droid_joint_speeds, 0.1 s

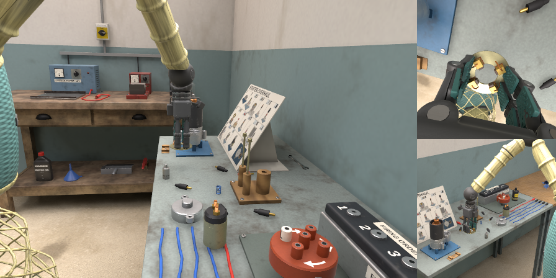R joints 143 21 19 113 -43 -43 60, 679 -206 97, 0 0 -100, -38 -93 0, 51. Torso joints 564. Base. Camera 242 -1065 392, 52 81 -29, 85 -53 3

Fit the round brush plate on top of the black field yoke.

[0.23, 0.04, 0.16, -0.15, 0.20, -0.42, -0.11, 0.63, 0.001, 0.000, 0.000, 0.00]
